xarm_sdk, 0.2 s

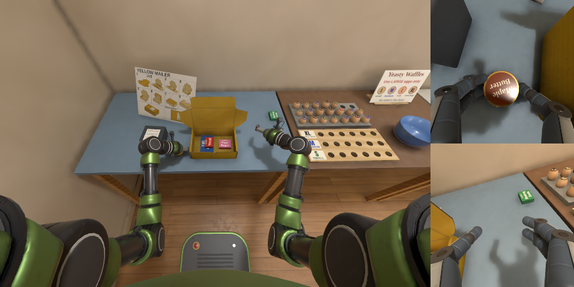R 643 -270 961, 84 -3 -54, -10 -99 -11, 68, tips 0 -44 146, 12 42 147, -12 42 147. L 580 204 843, 45 3 -89, 6 -100 0, 51, tips 0 34 145, 12 -33 146, -12 -35 146. Base. Camera 105 -1 1592, 57 0 -82, 0 -100 0
right.set_servo_cartesian([642.8, -269.8, 960.6, -168.1, -56.6, -15.8])
right.set_gripper_position(461)
right.move_thumb(0.0, -43.6, 145.8)
right.move_index(11.5, 42.0, 146.5)
right.move_middle(-11.5, 41.8, 146.7)
left.set_servo_cartesian([579.7, 204.3, 842.6, -180.0, -27.0, 3.2])
left.set_gripper_position(342)
left.move_thumb(0.0, 34.3, 144.9)
left.move_index(11.5, -32.5, 146.1)
left.move_middle(-11.5, -34.7, 146.3)
base.move(0.0, 0.0, 0.0)

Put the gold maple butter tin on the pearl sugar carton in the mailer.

right.set_servo_cartesian([642.8, -269.8, 960.7, -168.1, -56.6, -15.8])
right.set_gripper_position(463)
right.move_thumb(0.0, -44.1, 145.8)
right.move_index(11.5, 41.8, 146.5)
right.move_middle(-11.5, 41.9, 146.7)
left.set_servo_cartesian([579.6, 203.2, 872.9, -180.0, -27.1, 3.2])
left.set_gripper_position(241)
left.move_thumb(0.0, 26.2, 143.4)
left.move_index(11.5, -25.5, 145.1)
left.move_middle(-11.5, -27.9, 145.6)
base.move(0.0, -0.2, 0.0)
